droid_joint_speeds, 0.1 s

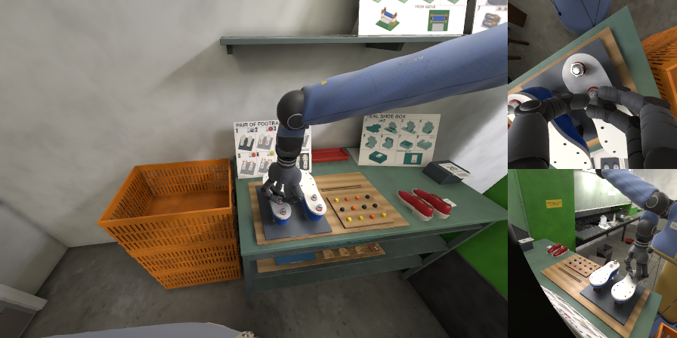R joints 115 11 -108 119 -67 15 112, 569 90 133, 0 0 -100, 8 100 0, 3, tips 0 -16 159, 15 17 161, -15 1 154. Torso joints 662. Base. Camera 136 28 638, 72 29 -64, 37 -93 0

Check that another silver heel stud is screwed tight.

[0.01, 0.01, 0.01, 0.02, 0.01, -0.03, -0.02, 1.00, 0.000, -0.053, 0.035, 0.000, 0.056, 0.030, 0.000, 0.000, 0.000, 0.000, 0.000, 0.000, 0.00]
